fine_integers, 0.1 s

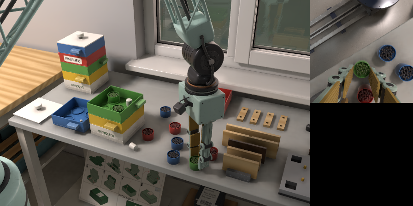R 463 -451 40, 0 -1 -100, 63 77 0, 41. Base. Camera -321 -714 739, 76 39 -52, 44 -90 -3
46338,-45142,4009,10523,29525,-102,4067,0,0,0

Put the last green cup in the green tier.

46337,-45140,4512,10524,29528,-100,3658,4,-2,0
